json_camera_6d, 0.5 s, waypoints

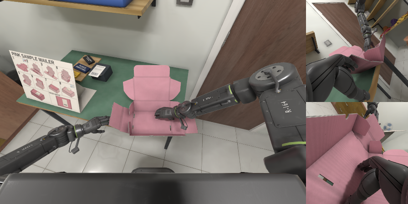R 69 98 714, 0 36 93, -99 -13 5, 81, tips 10 -15 102, 16 89 104, 2 89 104, -11 90 102, -24 89 85. L -244 134 633, 48 22 85, -71 67 22, 65, tips 13 -1 105, 18 -78 105, 4 -79 105, -11 -79 102, -22 -78 91. Base. Head 0 56. Camera 1438, 0 -56 -83
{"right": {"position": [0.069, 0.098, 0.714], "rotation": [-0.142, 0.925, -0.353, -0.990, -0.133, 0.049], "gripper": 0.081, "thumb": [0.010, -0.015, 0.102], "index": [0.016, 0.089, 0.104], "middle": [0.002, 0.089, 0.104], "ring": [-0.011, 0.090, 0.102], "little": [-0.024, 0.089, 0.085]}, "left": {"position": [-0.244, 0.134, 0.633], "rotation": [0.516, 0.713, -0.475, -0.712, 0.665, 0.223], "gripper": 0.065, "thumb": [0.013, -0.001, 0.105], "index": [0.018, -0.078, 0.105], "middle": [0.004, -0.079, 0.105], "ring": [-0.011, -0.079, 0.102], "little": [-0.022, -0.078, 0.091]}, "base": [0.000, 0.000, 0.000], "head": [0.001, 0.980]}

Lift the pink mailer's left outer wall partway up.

{"right": {"position": [0.070, 0.104, 0.724], "rotation": [-0.137, 0.923, -0.361, -0.991, -0.125, 0.057], "gripper": 0.076, "thumb": [0.013, -0.009, 0.104], "index": [0.017, 0.089, 0.105], "middle": [0.003, 0.089, 0.105], "ring": [-0.011, 0.090, 0.102], "little": [-0.024, 0.089, 0.085]}, "left": {"position": [-0.184, 0.097, 0.627], "rotation": [0.138, 0.823, -0.551, -0.860, 0.376, 0.346], "gripper": 0.067, "thumb": [0.013, 0.000, 0.105], "index": [0.018, -0.079, 0.106], "middle": [0.004, -0.081, 0.105], "ring": [-0.011, -0.080, 0.102], "little": [-0.023, -0.079, 0.090]}, "base": [0.000, 0.000, 0.000], "head": [0.000, 0.980]}
